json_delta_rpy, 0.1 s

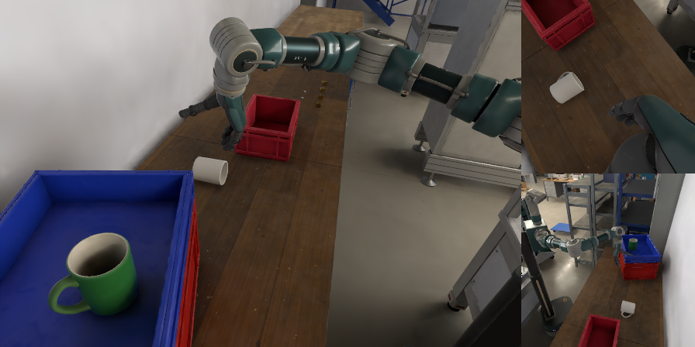R 536 -585 1207, 52 -51 -68, -76 8 -65, 96, tips 15 -12 123, 22 106 124, 4 106 126, -13 107 122, -28 104 102. Camera 773 11 1558, -44 -67 -60, -86 51 6

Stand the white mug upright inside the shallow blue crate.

{"arm": {"position": {"x": -9.1, "y": -7.6, "z": -6.4}, "rotation": {"roll": -2.5, "pitch": 2.1, "yaw": 2.2}}}
